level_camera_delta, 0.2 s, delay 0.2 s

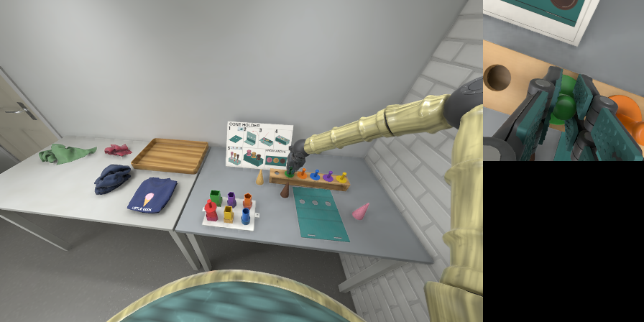R 290 668 682, 3 94 35, 100 0 -9, 15. Base. Camera 1569, 0 66 75, 100 0 0

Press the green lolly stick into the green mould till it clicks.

R501491500500500500485 B500500500
